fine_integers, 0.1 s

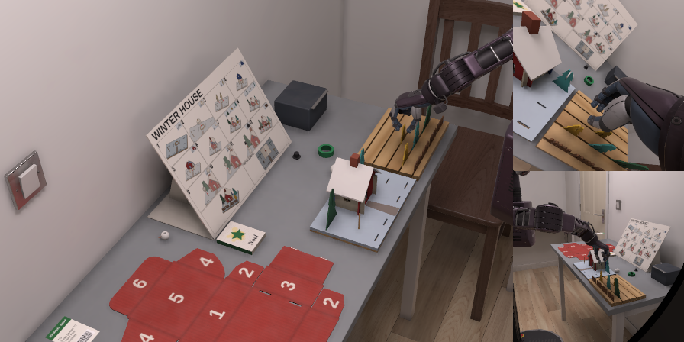R 472 -143 130, 7 3 -100, 95 29 7, 15, tips 12 26 104, 20 53 106, 5 53 105, -8 34 55, -18 33 50. Base. Camera -381 1155 1242, 57 -53 -63, -71 -71 -5
47237,-14267,13033,18453,24954,959,1452,1245,2575,10435,2000,5290,10559,519,5285,10501,-838,3405,5526,-1802,3295,5021,0,0,0

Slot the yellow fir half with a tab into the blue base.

46704,-15327,10423,18502,24833,847,1465,1242,2517,10447,1999,5343,10559,517,5292,10499,-841,3407,5537,-1757,3299,4985,0,1,0
